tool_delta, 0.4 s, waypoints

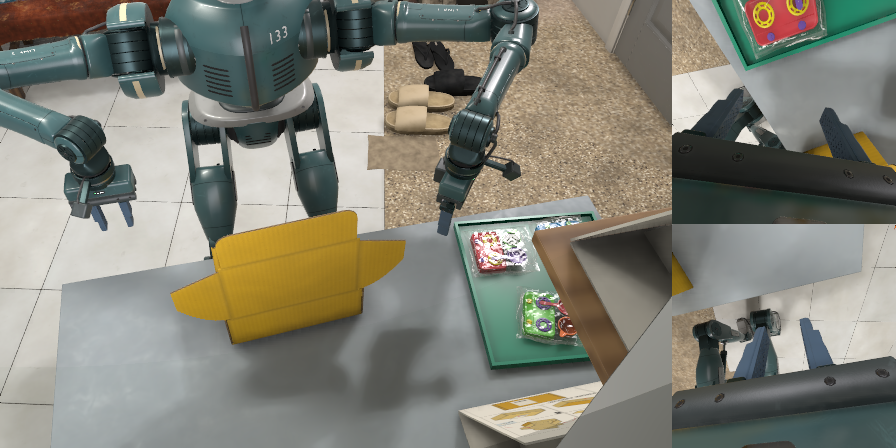R -416 924 737, 0 100 0, -98 0 -20, 37. L 215 945 775, -1 100 0, -44 -1 -90, 89. Base. Camera 1824, -1 79 62, 100 1 0

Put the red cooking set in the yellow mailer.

R500500500 L525473502500500458514 B500500500
